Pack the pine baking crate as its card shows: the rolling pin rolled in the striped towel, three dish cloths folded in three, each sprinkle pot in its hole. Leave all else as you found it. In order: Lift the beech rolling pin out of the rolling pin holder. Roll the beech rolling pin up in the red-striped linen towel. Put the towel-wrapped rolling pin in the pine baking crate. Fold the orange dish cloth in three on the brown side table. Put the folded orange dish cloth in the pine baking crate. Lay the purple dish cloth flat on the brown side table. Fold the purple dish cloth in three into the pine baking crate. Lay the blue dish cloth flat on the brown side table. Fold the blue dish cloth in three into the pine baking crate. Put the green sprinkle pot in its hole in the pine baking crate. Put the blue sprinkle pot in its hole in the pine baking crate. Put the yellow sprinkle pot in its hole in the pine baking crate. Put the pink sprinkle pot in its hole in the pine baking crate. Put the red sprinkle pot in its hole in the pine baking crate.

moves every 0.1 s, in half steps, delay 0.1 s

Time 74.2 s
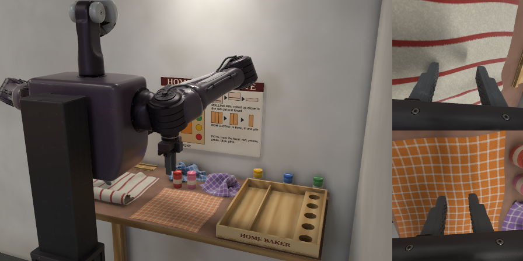C516 R476640579500600500538500593028e534542545 L411665621519586547533449580046e329567597

L501498504483500507495
L501500504474500510495
L503498503470500512495
L503498501468500513495
L501498504468500513495
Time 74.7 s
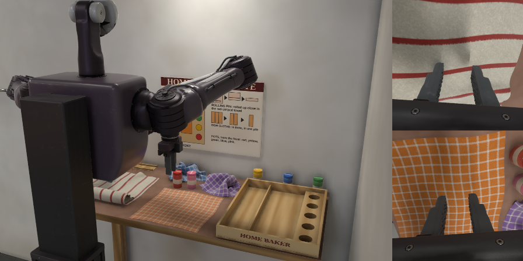C516 R476640579500600500538500593028e534542545 L411665622511595528537470588033e335565601

L501498504470500512495
L501498504470500512495
L503498503470500512495
L503498503470500512495
L503498501468500513495e561494523
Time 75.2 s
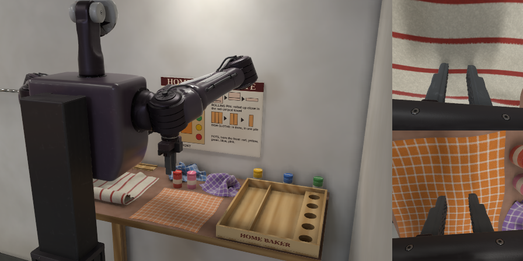C516 R476640579500600500538500593028e534542545 L412665624499600499538502592021e346564607

Re498500501 L503498501468500513495e567488523
L501498504470500512495e571490521
L501498504470500512495e578492518
L501498504470500512496e588490516
L501500504470500512497
